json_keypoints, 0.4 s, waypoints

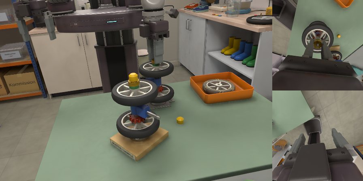R 349 -156 261, 0 0 -100, 0 -100 0, 94. L 390 267 174, 0 0 -100, 83 56 0, 28. Camera 1057 308 394, -88 -16 -45, -13 99 -9
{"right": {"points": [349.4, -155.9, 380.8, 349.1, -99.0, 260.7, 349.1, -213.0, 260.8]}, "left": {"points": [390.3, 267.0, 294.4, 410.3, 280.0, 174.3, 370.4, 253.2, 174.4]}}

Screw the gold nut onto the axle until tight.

{"right": {"points": [349.2, -155.8, 380.8, 349.0, -99.0, 260.7, 349.1, -213.0, 260.8]}, "left": {"points": [390.7, 267.5, 294.3, 402.3, 276.2, 174.3, 378.6, 257.8, 174.4]}}
